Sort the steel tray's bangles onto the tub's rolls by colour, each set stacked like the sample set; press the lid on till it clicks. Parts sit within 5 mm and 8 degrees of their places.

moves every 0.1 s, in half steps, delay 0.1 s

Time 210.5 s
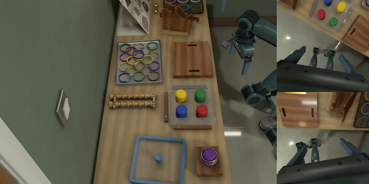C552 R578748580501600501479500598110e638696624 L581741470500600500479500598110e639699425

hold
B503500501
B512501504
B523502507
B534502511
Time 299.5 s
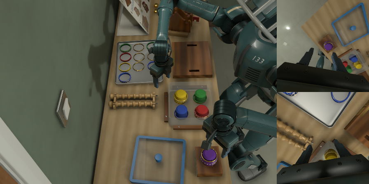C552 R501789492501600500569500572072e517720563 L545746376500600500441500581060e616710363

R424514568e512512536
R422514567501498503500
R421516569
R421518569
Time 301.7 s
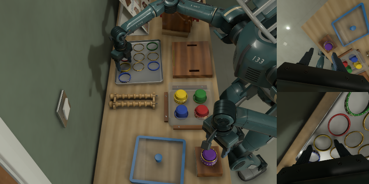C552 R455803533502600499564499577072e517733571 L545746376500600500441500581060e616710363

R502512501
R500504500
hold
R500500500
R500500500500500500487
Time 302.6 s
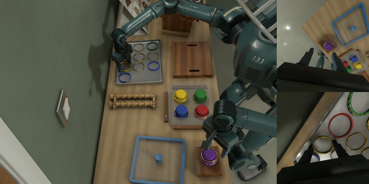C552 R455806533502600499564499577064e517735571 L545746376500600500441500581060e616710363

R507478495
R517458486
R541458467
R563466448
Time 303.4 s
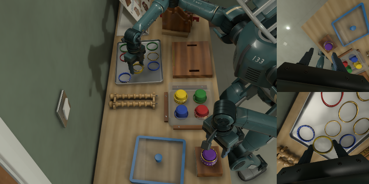C552 R476793515501600500564500577064e521726575 L545746376500600500441500581060e616710363

R578480436e500480488
R579480434
R579482434
R579482434
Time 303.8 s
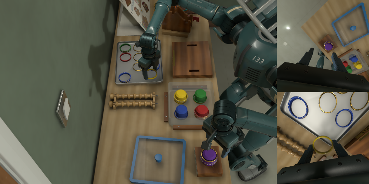C552 R492789503501600500564500577064e520723572 L545746376500600500441500581060e616711363

R581488435
R579492434500500500500e489474449
R580496432
R581498435
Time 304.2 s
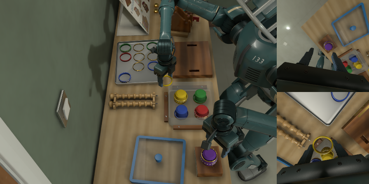C552 R509787488500600500564500577064e518718563 L545746376500600500441500581060e616710363

R570504443
R556508456500500500500
R533510473
R513512489
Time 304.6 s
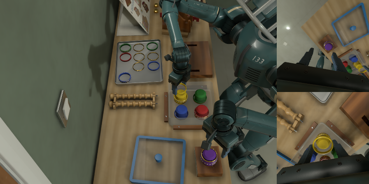C552 R524788476500600500564500577064e516715549 L545746376500600500441500581060e616710363

R501510498
hold
R500502500
hold
hold
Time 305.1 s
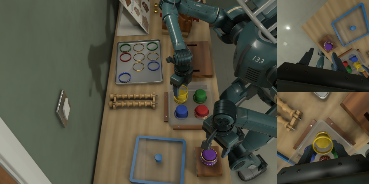C552 R524790476500600500564500577064e515716548 L545746376500600500441500581060e616710363

hold
R500514500
R499530502e497508494
R499538502e495510493
R498536499
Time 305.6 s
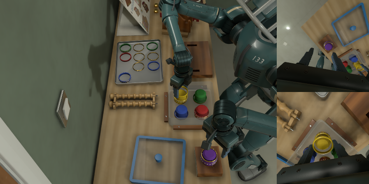C552 R524794476500600500564500577064e515717547 L545746376500600500441500581060e616710363

R500526500
R500512500500500500510
R500504500500500500508
hold
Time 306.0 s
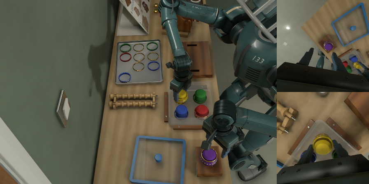C552 R524798476500600500564500577067e514719547 L545746376500600500441500581060e616710363

hold
hold
hold
R500474500
R498446504
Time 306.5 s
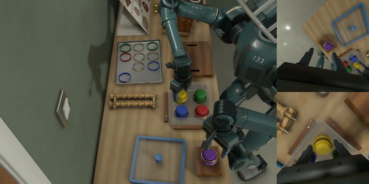C552 R524797476500600500564500577072e514718547 L545746376500600500441500581060e616710363

R481434522
R461438542
R444464561
R432490574500502500500e519512574
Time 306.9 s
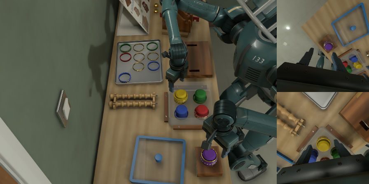C552 R518785483500600500564500577072e517715554 L545746376500600500441500581060e616710363

R428504581e521516571
R425506582
R426508580502502501500
R428514581
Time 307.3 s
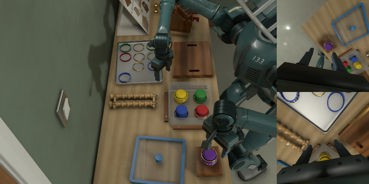C552 R502785500500600500565500576072e521719571 L545746376500600500441500581060e616710363

R429516580
R429520580500502500500e516518534
R427520579
R427520579501502503500
